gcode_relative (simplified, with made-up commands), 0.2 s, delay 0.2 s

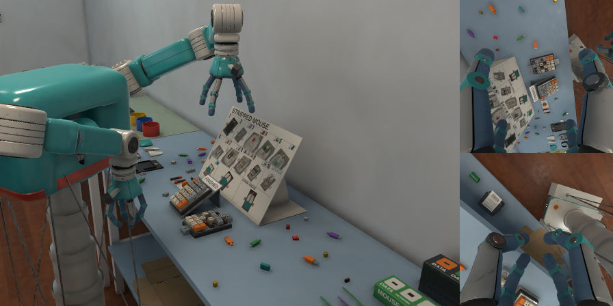R 341 -85 122, 1 -1 -100, -87 49 -1, 29, tips 0 -21 123, 22 0 123, 0 21 123, -21 0 123. L 511 130 407, 0 0 -100, 0 -100 0, 126, tips 0 73 123, 73 0 123, 0 -73 123, -73 0 123. Base. Camera 1053 -813 702, -46 81 -37, 87 49 1

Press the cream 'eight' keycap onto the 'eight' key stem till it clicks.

M100 (base) 2.6 -5.2 6.0
